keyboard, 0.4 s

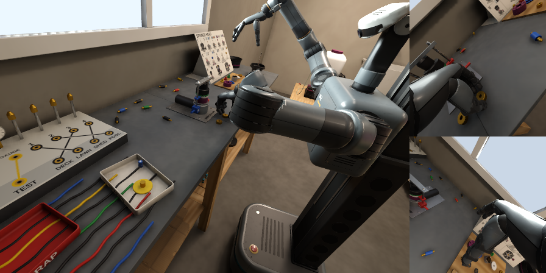R 226 148 1073, 0 100 0, -95 0 31, 96, tips 17 -13 122, 29 106 123, 6 107 125, -18 107 121. L 152 421 818, -2 100 3, 72 3 -69, 28, tips 18 -21 124, 25 -66 125, 6 -66 125, -13 -42 57. Base. Camera 442, 8 57 82, 99 -13 0

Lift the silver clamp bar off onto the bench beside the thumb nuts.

L> a7 r61 w1 q3 z19 thumb -1 2 0 index 0 -6 0 middle 0 -6 0 ring 0 1 6
